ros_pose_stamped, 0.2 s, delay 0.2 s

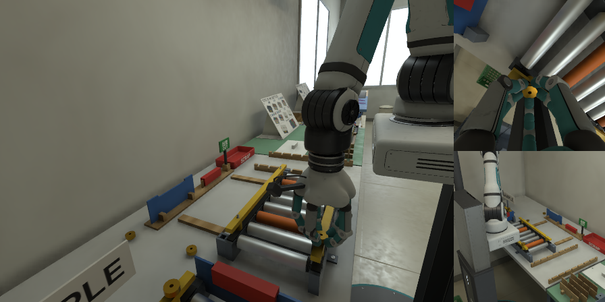R 243 331 104, 0 0 -100, -24 -97 0, 21, tips 0 -17 146, 18 -6 147, 12 15 147, -11 15 146, -18 -6 146. Base. Camera 191 740 421, 51 -80 -31, -85 -51 -8
pose: {position: {x: 0.2430, y: 0.3310, z: 0.1036}, orientation: {x: -0.992, y: 0.123, z: 0.000, w: 0.000}}
gripper: {position: 0.0207}
thumb: {thumb_x: 0.0000, thumb_y: -0.0169, thumb_z: 0.1464}
index: {index_x: 0.0176, index_y: -0.0065, index_z: 0.1469}
middle: {middle_x: 0.0121, middle_y: 0.0148, middle_z: 0.1472}
ring: {ring_x: -0.0114, ring_y: 0.0153, ring_z: 0.1464}
little: {little_x: -0.0178, little_y: -0.0060, little_z: 0.1460}
base: {forward: 0.0000, left: 0.0000, turn_left: 0.000}

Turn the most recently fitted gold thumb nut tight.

pose: {position: {x: 0.2427, y: 0.3309, z: 0.1039}, orientation: {x: -0.992, y: 0.125, z: 0.000, w: 0.000}}
gripper: {position: 0.0225}
thumb: {thumb_x: 0.0000, thumb_y: -0.0186, thumb_z: 0.1468}
index: {index_x: 0.0180, index_y: -0.0065, index_z: 0.1462}
middle: {middle_x: 0.0124, middle_y: 0.0151, middle_z: 0.1464}
ring: {ring_x: -0.0116, ring_y: 0.0157, ring_z: 0.1456}
little: {little_x: -0.0182, little_y: -0.0068, little_z: 0.1462}
